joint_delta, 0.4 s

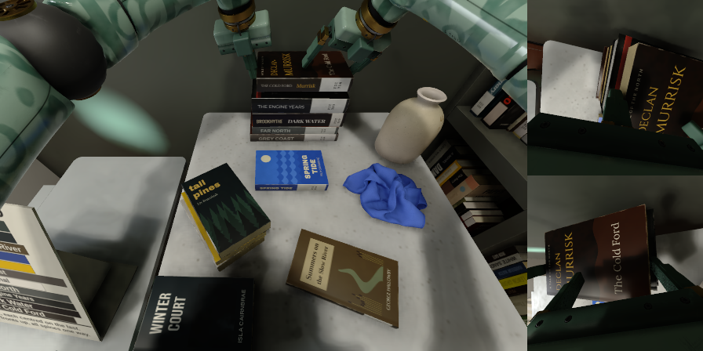R joints 111 15 -77 53 112 -83 48, 758 -64 948, 39 38 -84, 29 -91 -28, 110. L joints 116 11 -88 43 121 -97 70, 748 115 928, 26 -14 -95, 12 -98 18, 0. Torso joints 165. Base. Head 9 52. Camera 226 11 1188, 61 9 -78, 15 -99 0

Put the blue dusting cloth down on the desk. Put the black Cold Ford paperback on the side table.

R495497509502510509488498 L499498506506503512497500 B487511496
